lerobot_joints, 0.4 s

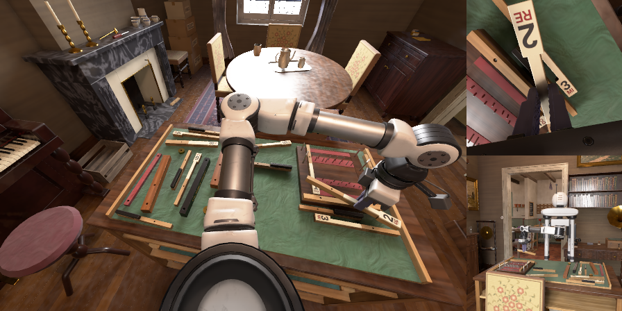R joints -2 101 83 116 77 91 13, 468 -364 138, 0 0 -100, -78 62 0, 12. Torso joints 630. Base. Head -1 47. Camera 249 -1 581, 68 -1 -74, -2 -100 0
{"j1.pos": -1.5, "j2.pos": 101.3, "j3.pos": 82.9, "j4.pos": 116.4, "j5.pos": 76.7, "j6.pos": 91.3, "j7.pos": 12.8, "grip.pos": 11, "t1.pos": 630.5, "forward.pos": 0.0, "left.pos": 0.0, "turn_left.pos": 0.0, "pan.pos": -1.0, "tilt.pos": 47.5}

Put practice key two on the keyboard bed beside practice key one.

{"j1.pos": -6.8, "j2.pos": 97.7, "j3.pos": 82.4, "j4.pos": 107.6, "j5.pos": 80.7, "j6.pos": 94.8, "j7.pos": 61.4, "grip.pos": 0, "t1.pos": 630.6, "forward.pos": -0.1, "left.pos": 0.2, "turn_left.pos": 0.0, "pan.pos": -0.9, "tilt.pos": 47.4}
